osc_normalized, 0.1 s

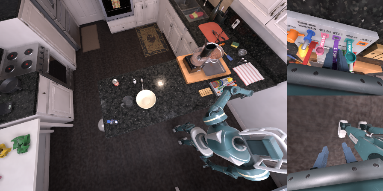R 3 -334 478, -8 26 -96, -21 94 28, 40. L 608 359 1009, 9 57 -82, -99 16 0, 13. Base. Camera -532 385 2173, 11 31 -94, 90 -43 -4

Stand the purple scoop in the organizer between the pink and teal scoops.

[0.000, 0.000, 0.000, 0.000, 0.000, 0.000, 0.27, 0.005, 0.005, -0.006, 0.000, 0.000, 0.000, 0.86, 0.000, 0.000, 0.000]
